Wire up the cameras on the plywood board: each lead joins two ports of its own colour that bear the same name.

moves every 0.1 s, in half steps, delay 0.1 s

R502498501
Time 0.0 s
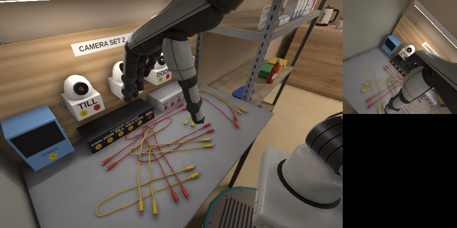C539 R493548317500600500413500549136t521485675i530648677m506649678r482650673l460647646e627494320

B498504495
R502500501 B494516481
B490531463
B487543448
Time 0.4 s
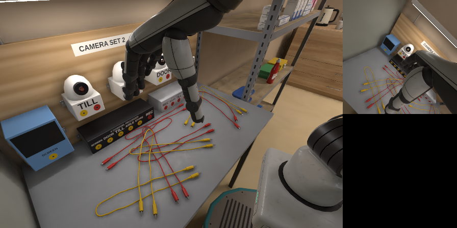C539 R493548318500600500415500552136t521485675i530648677m506649678r482650673l460647646e626494317

B485549442
B484550441
B486545446
B489535456
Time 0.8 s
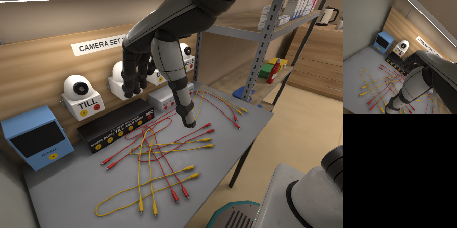C539 R491548318500600500425500566136t521485675i530648677m506649678r482650673l460647646e623494296

B494521473
hold
hold
hold
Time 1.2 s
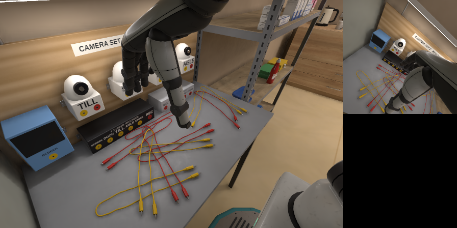C539 R490548319500600500429500571136t521484675i530648677m506649678r482650673l460647646e619494285

hold
hold
hold
hold
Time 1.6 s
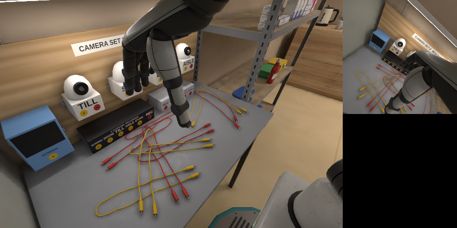C539 R490548319500600500429500571136t521484675i530648677m506649678r482650673l460647646e619494286

hold
Ri498500500m500482499r500493501l500499500
Ri495500500m500444485r500461498l502479508
Ri493500499m502422452r502417467l507436502
Ri494500499m503441434r503422431l510414467
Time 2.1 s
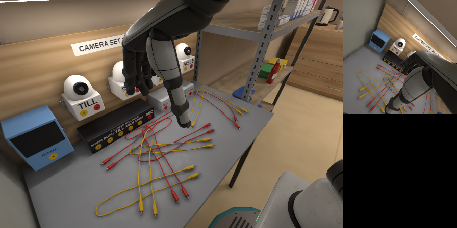C539 R490548319500600500429500571120t521485675i526648677m505604668r482618672l462631652e619494286

Rm503475450r502460429l506439435
Rr501493461l502480444
Rm500499494r501500489l500500474
Rm500500498r501500497l502500495
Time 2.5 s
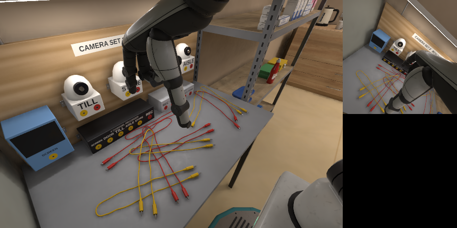C539 R490548319500600500429500571099t521484675i521648676m509562607r485557596l469554589e619494286

Rl501500497
hold
R502500501t500502500i500493502l500501498
R494520501499494502500t500507501i500486502
R484546497496488505500t500512501i500483501
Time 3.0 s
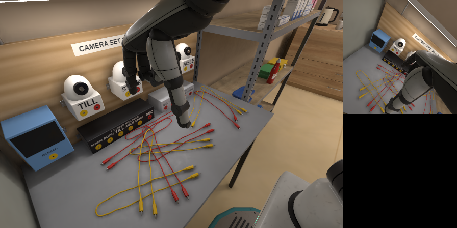C539 R490548319499600500429500570095t522486676i521643677m509562606r486557594l470555585e619494286

R481570498492480506500t500515501i500487500
R483584499489474507500t500513500i500488500
R486588499488470508500t500512500i500487500
R486584499487468510500t500512500i500487500
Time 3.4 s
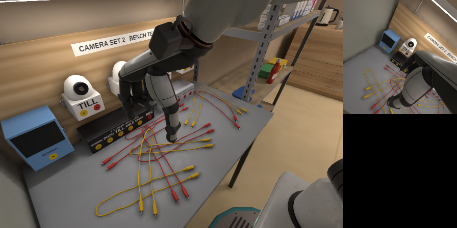C539 R485565318497600494418501557068t522504677i522623678m509562606r486557594l470555585e618494284

R487572500487470510500t500512500i500488492
R489564501488474508500t500511500i501488484
R492558501488476508500t500509496i502489481
R492554501489478507500t500509489i502490488
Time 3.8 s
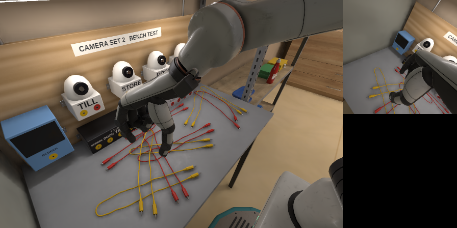C539 R482580317495599484407501537043t522519676i522604665m509562606r486557594l470555585e612493284

R492552501489478507500t501510481i501490495
R490554500488476505500t500506486
R489560501486474504500t501508490i501495500
R487564500486472504500t502511496i501496500
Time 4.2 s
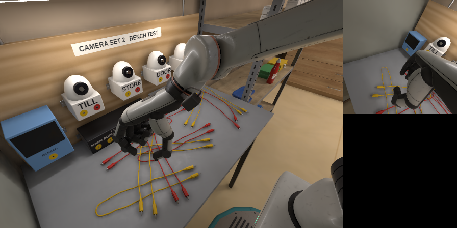C539 R480592317496597475402501519026t523530658i524593657m509562606r486557594l470555585e603492287

R487570497485472503500i500497500
R487574497486470501500t501506499
R485582496484468500500
R484588495484470500500t500502500
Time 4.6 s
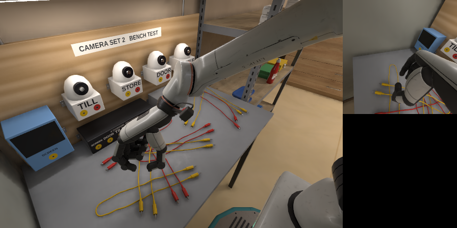C539 R477608316502594465400501496013t525541655i525590657m509562606r486557594l470555585e585494298

R486594491487474500500t499498500
R490594487489478501500t500502498i501494498m500500498r500500498l500501498
R496562489492488501500t500500499i500499500m499500500r499500500l500501500
R501522496497496500500t500502500m500500501r500500501
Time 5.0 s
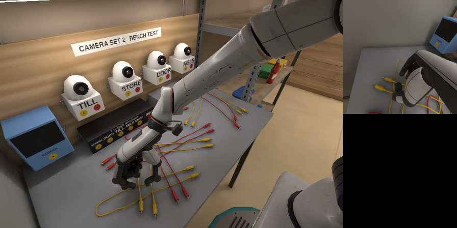C539 R474628313511590458403500477011t524542654i525587656m509562604r486557593l469556584e565503311

Rt500501501r500500501l501500501
R503498500
hold
hold
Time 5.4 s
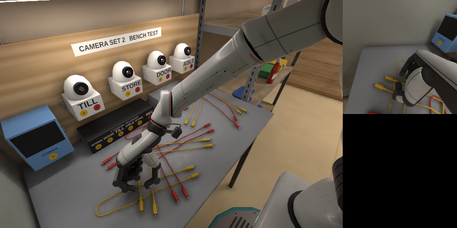C539 R474629313511590458403500476011t524543655i525589657m509562606r486557594l470556585e563504312

hold
R504496501
hold
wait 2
R502508481
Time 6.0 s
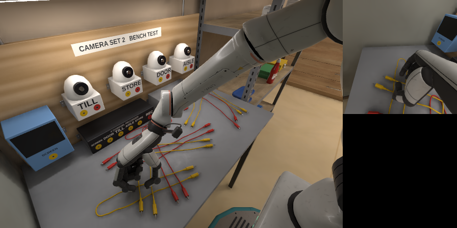C539 R474629313510590458403500476011t524543655i525589657m509562606r486557594l470556585e563504312

R505516463
R505520455
R503520461
R503520477
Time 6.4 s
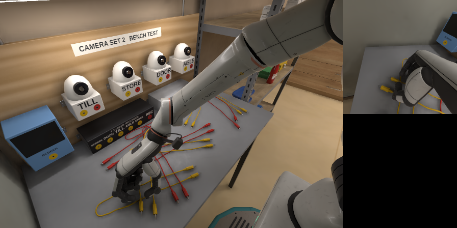C539 R474632307511590458403500476011t524543655i525589657m509562606r486557594l470556585e562504310

R505520491
R503518500
R502516501
hold
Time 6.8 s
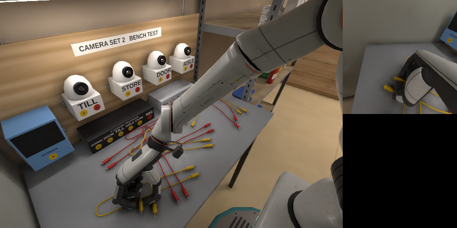C539 R474637303511590457403500476010t524544654i525589656m509562606r486557594l470556585e560505310

hold
Ri499502501
Rt499501501i499500501
Rt499505501i500496501
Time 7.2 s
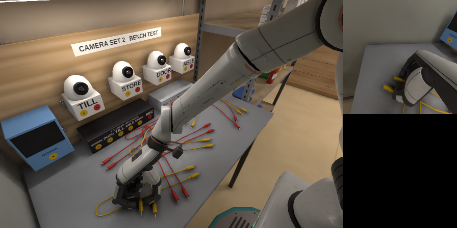C539 R474637304511590457403500476010t525544654i525589656m509562606r486557594l470556585e560505311

R503508500
Ri500496500
Rt499503500i500496500
Ri500496500
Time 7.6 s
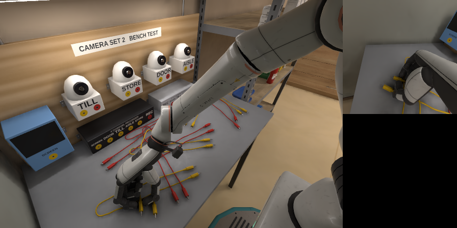C539 R474637304511590458403500476004t525548654i525585656m509562606r486557594l470556585e560505311

Ri500496501
Rt499503501i501496501
Rt499503501i501496501
Rt499501500i500499500
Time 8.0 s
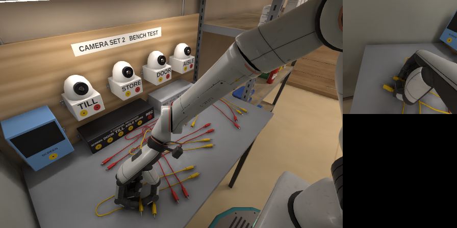C539 R474637304510590458403500476000t526549654i526581656m509562606r486557594l470556585e560505311

Rt500511495i501489494m500500497r500501497l500500497
Rt502521489i504480488m500499495r500500496l500500496
Rt502526486i505476485r500500496l501500496
Rm500500495r500500496l501501496
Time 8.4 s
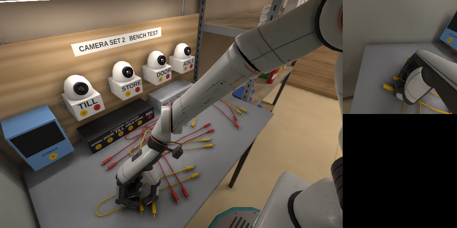C539 R474637304510590458403500476000t526551653i526578655m509561602r486557591l470556582e560506311

Rm500500495r500500496
Rm500500496r500501496l501501497
Rm500500496r500501496l500501497
Rm500500496r500501496l500501497
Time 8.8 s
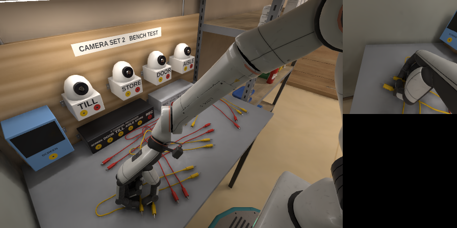C539 R474637304510590458403500476000t526552653i527578655m509561597r486557586l470557578e560506311

R504496498m500500496r499501496l500501497
R504484501500500503500m500501496r499501497l500501497
R503466505503506505500t503525487r499502498
R502450510505514507500t503521489i504480488m500501497r500502498l500501498
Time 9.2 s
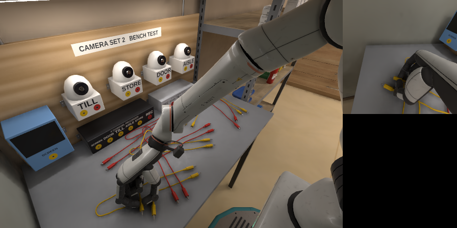C539 R474635304509590458403499477000t525552654i527578656m509562591r486559581l469559573e561505310

R503440513506522505500t502517492i503484491m500502498r500502498l500501498
R503434518508530506500t502519491i503482490r500502498
R504432521506534508500t502522489i504480488
R504434521505536507500t503524487i504477486l500500501
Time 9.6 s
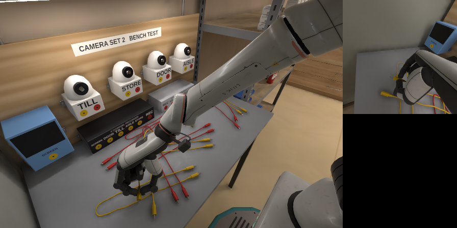C539 R474622307497592462400495496000t525552654i528578656m509564588r486561579l469560571e573498303

R504440521505536507500t503526485i503476484
R505444522504536508500r499500500
R504446524502536507500
R503448525499536507500m500500501
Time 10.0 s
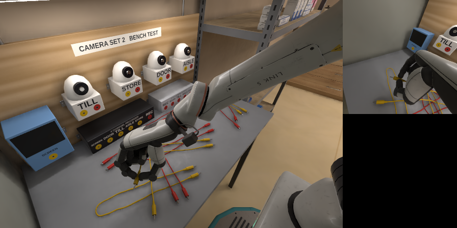C539 R474609313481593467403489524000t525552654i527578656m509564588r485561579l468560572e589493294

R503452525498536509500
R503456528498536509500
R503460531498536509500
R503466534496536507500
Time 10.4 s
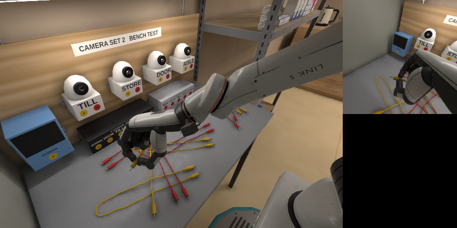C539 R473600318469591471413485547000t525552654i527578656m509564589r485561579l468560572e602492288

R502474538495536506500
R503484541493536505500
R503496544493536502500
R504504545492536501500
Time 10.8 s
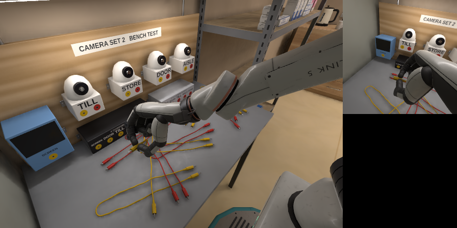C539 R474594328456587478432484572000t525552654i527578656m509564589r485561579l468560572e607492285

R503510544490536500500
R503518541491534498500
R502524538493534496500
R502526538493536496500
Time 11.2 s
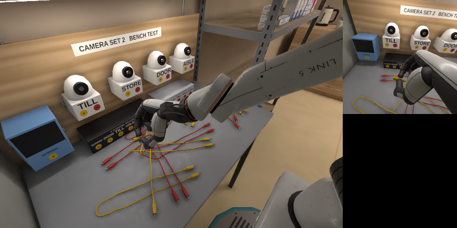C539 R474597336451586483451490587000t525552654i527578656m509564589r485561579l468560572e605492287

R504530537491536495500
R504530537491536495500
R504534537493538496500
R502534535495538496500
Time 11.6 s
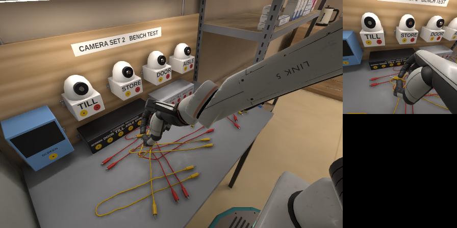C539 R475603345450586490476498597000t525552654i527578656m509564589r485561579l468560572e597492290

R502534535497536495500
R501534537497536495500
R502536538497536495500
R502536538498538496500
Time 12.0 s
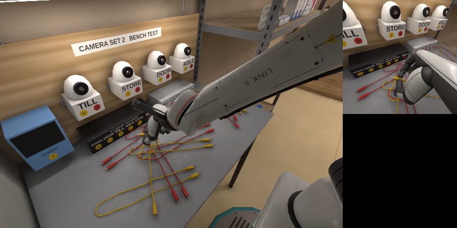C539 R475612355451587501508503600000t525552654i527578656m509564589r485561579l468560572e586493293

R502536538498538496500
R501536540501538496500
R500538544501538496500
R497540544503536497500t505526485
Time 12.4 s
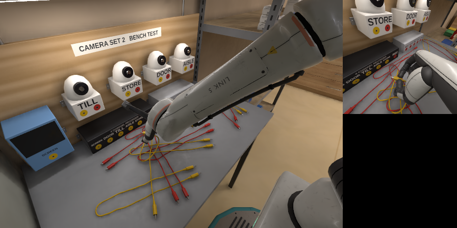C539 R476620364456589514536504593000t525552654i527578656m509564589r485561579l468560572e573497297

R498540547503536497500
R495540550505538497500
R487536554506536499500
R476534558504530501500t503526485i505475484
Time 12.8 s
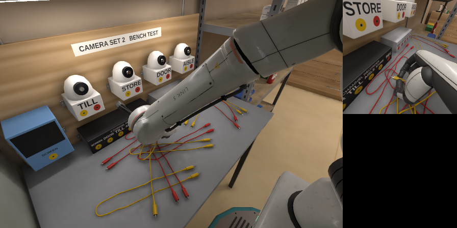C539 R475629376464589527561501579000t525553654i527578656m509564589r485561579l468560572e557505303

R480522546503520503500
R494508521
hold
R501496498502500501500t503525487i505477486
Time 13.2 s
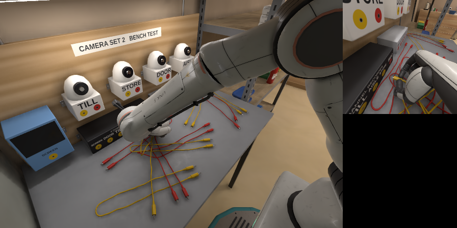C539 R471633383467589532570500571000t525553654i526578656m509564589r485561579l468560572e547513308

Rt502521490i504480489m500501498r500501499l501500499
Rt502516492i503484491m500501497r500502498l500501498
Rt502513494i503487494r500501498
Ri500487493m500499500r500500499l501500500
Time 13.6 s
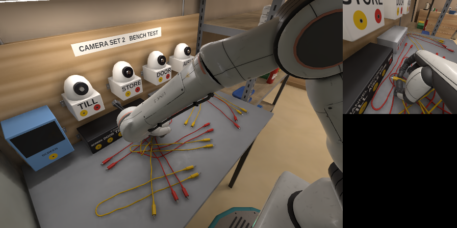C539 R471633383467588533570500571000t525552655i531578657m509565587r485562578l468561571e547513308

R498496506497502497500m500499502r500499501l501499501
R491492514495506493500
R486492520494508492500t502516492i502485492r500500501l501499501
R486494520492508494500t502519491i503483490
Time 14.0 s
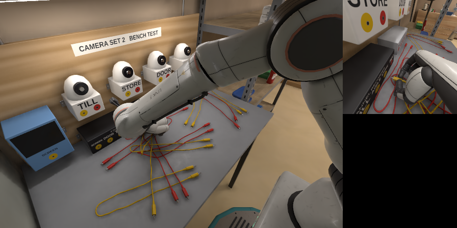C539 R470633385470590532572500569000t524552655i526578657m509564588r486561578l468560571e546515309

R489494517494506495500t503521489i504480488
R491496511t504524487i505478486
R492498509t504525486i504476485
R495498509t503522488i504479487
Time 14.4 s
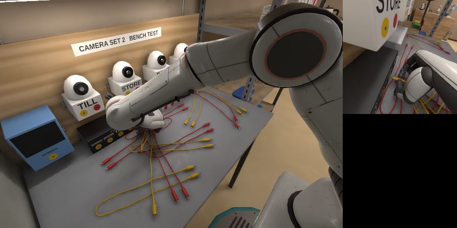C539 R467632388475592529575500566000t524552655i526578657m509564588r486562579l468559572e542519312

R495496506t503518491i503483490m500501499r500501499
R495498506i504483490r500500499
Rt505521489i502480487m500500501
Rt507523487i503477485r499500500
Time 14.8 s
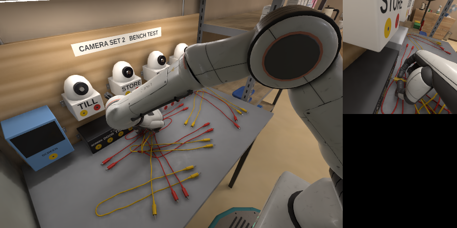C539 R466632389474592529575500566000t521553655i526578658m509565588r486562578l468559572e542519312

Rt508526485i506475482
Rt508527484i506474481
hold
hold
